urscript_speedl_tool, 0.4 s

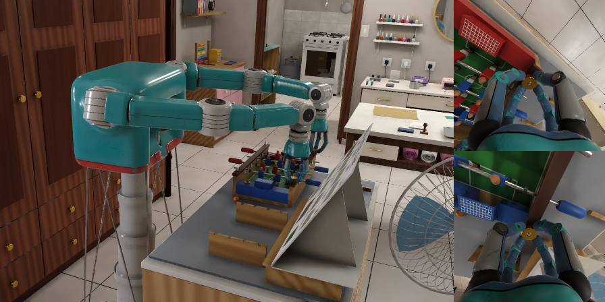R 239 566 1385, -1 100 0, 69 1 -72, 22, tips 0 -18 124, 18 0 124, 0 17 123, -18 0 124. L 354 566 1673, -2 100 -1, 49 2 87, 22, tips 0 17 124, 18 0 123, 0 -18 123, -18 0 124. Base. Camera 675, 1 33 94, 100 -4 0

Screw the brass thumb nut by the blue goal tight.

speedl(in_tool([-0.001, 0.002, 0.001, 0.00, 0.00, 0.13]), a=5) # right
rq_move(247) # right
set_thumb([0.000, 0.031, -0.015]) # right
set_index([-0.036, 0.000, -0.023]) # right
set_middle([0.000, -0.030, -0.021]) # right
set_ring([0.040, 0.000, -0.021]) # right
speedl(in_tool([0.000, 0.000, 0.000, 0.00, 0.00, 0.13]), a=5) # left
rq_move(247) # left
set_thumb([0.000, -0.025, -0.015]) # left
set_index([-0.043, 0.000, -0.021]) # left
set_middle([0.000, 0.033, -0.021]) # left
set_ring([0.038, 0.000, -0.022]) # left
set_base([0.000, 0.000, 0.000])
